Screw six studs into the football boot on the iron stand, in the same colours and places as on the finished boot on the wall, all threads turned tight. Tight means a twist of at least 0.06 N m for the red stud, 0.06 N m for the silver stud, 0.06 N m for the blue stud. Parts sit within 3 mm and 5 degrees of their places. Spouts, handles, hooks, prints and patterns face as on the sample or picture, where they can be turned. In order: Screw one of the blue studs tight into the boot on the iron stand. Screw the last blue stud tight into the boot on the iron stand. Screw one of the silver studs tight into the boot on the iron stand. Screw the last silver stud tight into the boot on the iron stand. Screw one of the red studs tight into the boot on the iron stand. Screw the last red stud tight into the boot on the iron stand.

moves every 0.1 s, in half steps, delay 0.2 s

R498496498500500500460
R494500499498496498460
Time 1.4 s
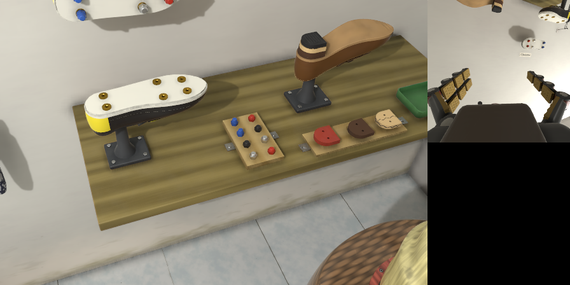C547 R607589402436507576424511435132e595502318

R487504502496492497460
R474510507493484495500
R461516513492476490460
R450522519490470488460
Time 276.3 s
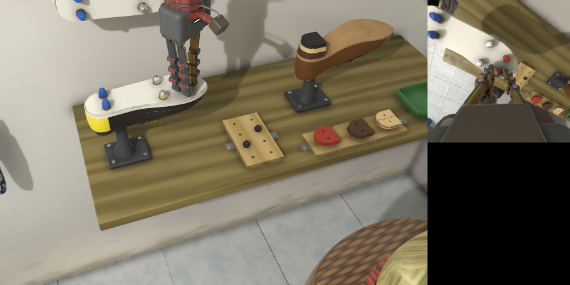C547 R491653429500600500543500590023e542522361

R504496499502382500500
R504496499502382500500
R502496498500382500500
R502496498500382500500
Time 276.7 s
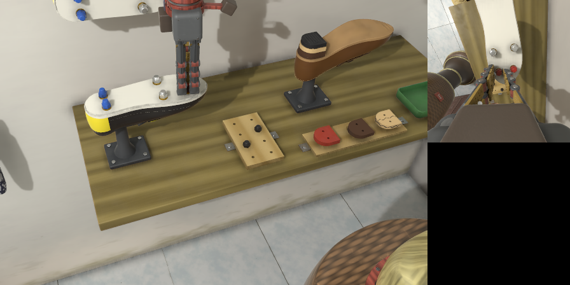C547 R491653429500600500462500593023e543522360

R502498498502382498500
R502496500502388500500
R502496498500398500500
R504496499500432500500
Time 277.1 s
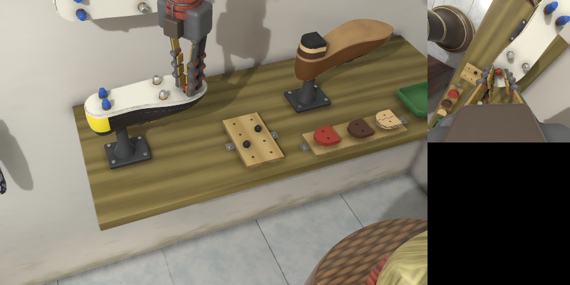C547 R491653429500600500410500544023e542522361

R504498499500468500500
hold
hold
R502496498500502500489
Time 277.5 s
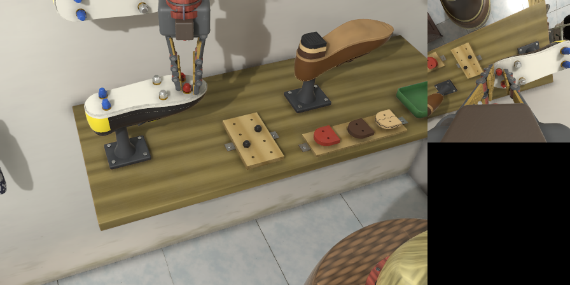C547 R491653429501600499400501494023e542522361

hold
hold
hold
hold
hold
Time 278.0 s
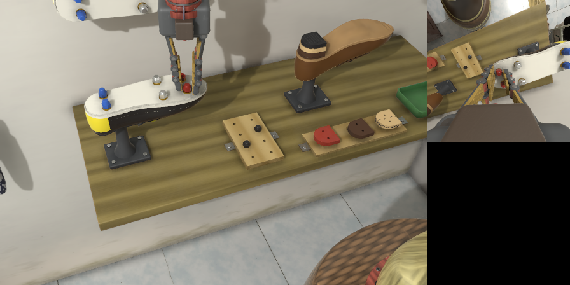C547 R491653429501600499400501495018e542522361

hold
R504496499500500500496
R504496499500502500500
R504496499500532500500
R504496499500570500500
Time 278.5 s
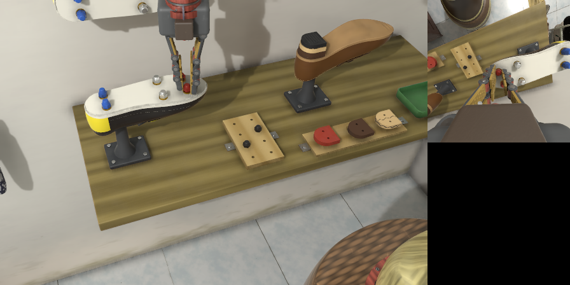C547 R491653429501600499400501495015e542522361

R504496499500598500500
R504496499500612500500
R504496499500618500500
R504496499500620502500
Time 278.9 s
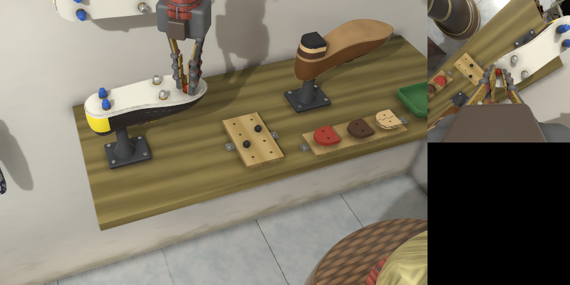C547 R491653429500600499406501535015e542522361

R504496499500618502500
R505496497498618500500
R503496496498618500500
R503496496498618500500
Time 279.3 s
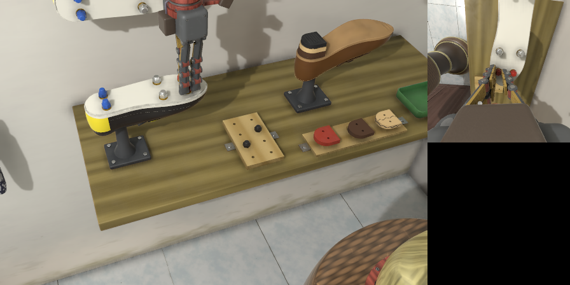C547 R491653429499600500472500596015e543522360

R503496496500618502500
R502496498498618502500
R502496498498618502500
R502496498498618500500
